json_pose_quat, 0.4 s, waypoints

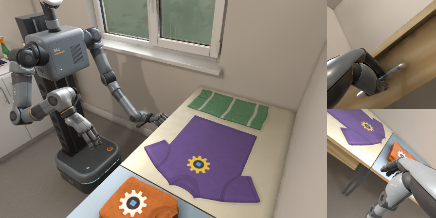R 552 -289 251, 0 0 -100, 100 0 0, 96, tips 17 -13 122, 29 106 123, 6 107 125, -18 107 121. L 683 178 49, 90 0 -44, -44 0 -90, 6, tips 17 -32 124, 24 -54 126, 6 -55 125, -14 -58 121. Base. Camera 1237 -702 911, -45 68 -57, 84 54 -2
{"right": {"position": [0.552, -0.289, 0.251], "rotation": [0.000, 0.707, 0.707, 0.000], "gripper": 0.096, "thumb": [0.017, -0.013, 0.122], "index": [0.029, 0.106, 0.123], "middle": [0.006, 0.107, 0.125], "ring": [-0.018, 0.107, 0.121]}, "left": {"position": [0.683, 0.178, 0.049], "rotation": [0.374, -0.601, 0.600, -0.373], "gripper": 0.006, "thumb": [0.017, -0.032, 0.124], "index": [0.024, -0.054, 0.126], "middle": [0.006, -0.055, 0.125], "ring": [-0.014, -0.058, 0.121]}, "base": [0.000, 0.000, 0.000]}

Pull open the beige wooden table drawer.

{"left": {"position": [0.683, 0.178, 0.050], "gripper": 0.000, "thumb": [0.021, -0.067, 0.107], "index": [0.023, -0.034, 0.115], "middle": [0.006, -0.045, 0.119], "ring": [-0.013, -0.049, 0.121]}}
